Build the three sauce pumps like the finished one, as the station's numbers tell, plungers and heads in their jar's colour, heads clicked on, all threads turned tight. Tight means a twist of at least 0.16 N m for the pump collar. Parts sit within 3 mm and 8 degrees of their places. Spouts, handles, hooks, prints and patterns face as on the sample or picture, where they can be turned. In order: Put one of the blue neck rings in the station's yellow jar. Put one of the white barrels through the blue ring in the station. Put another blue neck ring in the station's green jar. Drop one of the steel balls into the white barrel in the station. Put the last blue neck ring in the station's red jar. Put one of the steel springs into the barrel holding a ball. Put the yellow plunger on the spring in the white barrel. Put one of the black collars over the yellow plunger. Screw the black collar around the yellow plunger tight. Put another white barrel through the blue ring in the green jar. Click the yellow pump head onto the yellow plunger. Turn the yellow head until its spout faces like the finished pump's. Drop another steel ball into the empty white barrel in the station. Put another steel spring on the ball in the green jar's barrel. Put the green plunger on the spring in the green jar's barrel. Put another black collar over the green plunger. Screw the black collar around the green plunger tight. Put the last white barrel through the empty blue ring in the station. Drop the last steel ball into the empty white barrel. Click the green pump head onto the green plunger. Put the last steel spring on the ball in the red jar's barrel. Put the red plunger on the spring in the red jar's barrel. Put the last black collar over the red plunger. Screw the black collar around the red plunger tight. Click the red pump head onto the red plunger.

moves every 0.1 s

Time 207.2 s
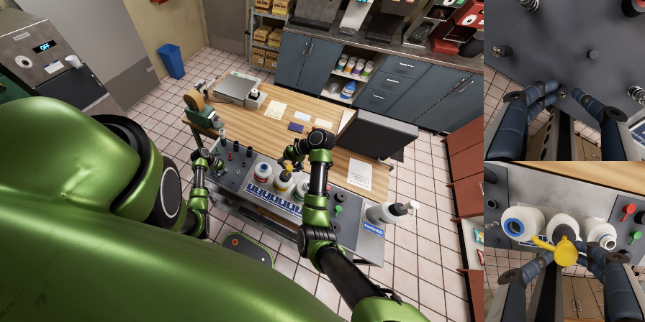C560 R557672340506600499598494480027t500478645i512522646m488523646e560647257 L465728357498600499600502508021t500520646i512482647m488482646e457657271

R500502498i500470487
R500505498
R501509498
R501512498
R502515498
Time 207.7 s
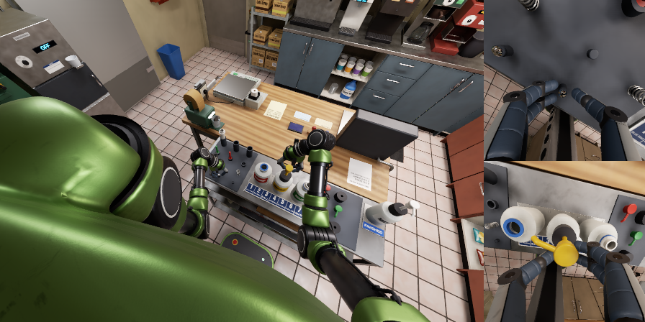C560 R557673340506600499598494480027t500478644i512522646m488523646e560647257 L465728357498600500600502508021t500520646i512482647m488482646e457657272

R502517497
R502515498t500534481i500471488m500473489
R501515497499500500500
R501512497
R501508497
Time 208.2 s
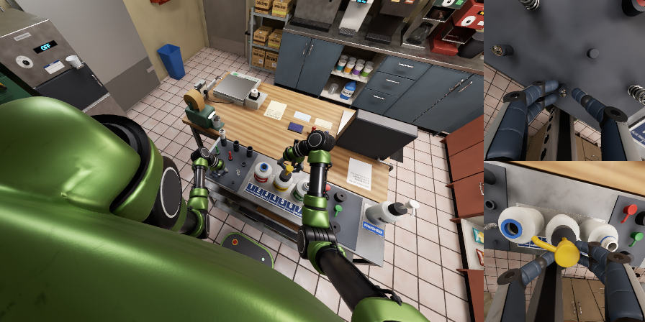C560 R558675341507600500598493480027t500480643i512523646m488524645e561648257 L465728358498600500600502508021t500520646i512482647m488482646e458657273

R501504498
R501500498
R501498497
hold
R500499497 L500499498
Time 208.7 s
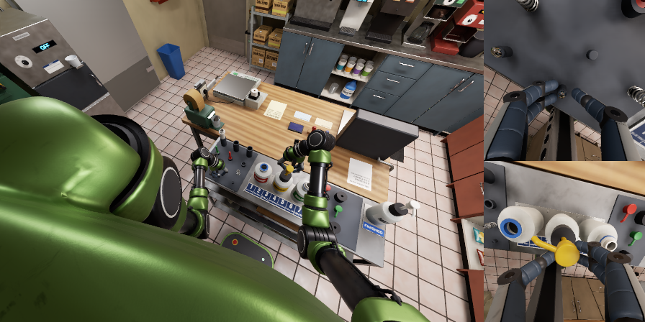C560 R557674340507600499598493480027t500480643i512523646m488524646e560648256 L465728357498600499600502508021t500520646i512482647m488482646e457657271

hold
hold
hold
hold
hold
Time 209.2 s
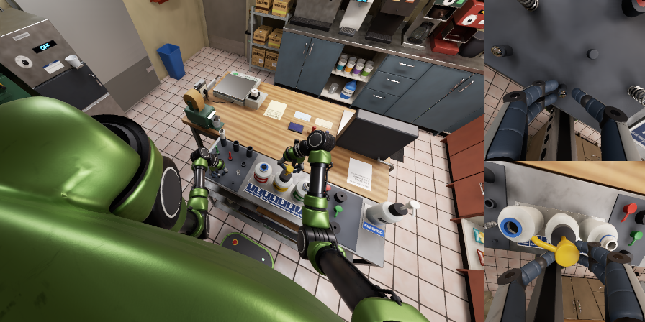C560 R557674339506600499598494480027t500480643i512523646m488524646e560648256 L465728357498600499600502508021t500520646i512482647m488482646e457657271

hold
R500499499t500527488i500475491m500476492
R500498499t500511497i500490498m500490498
Rt500499500i500501500m500501500
Rt500498500i500502500m500502500
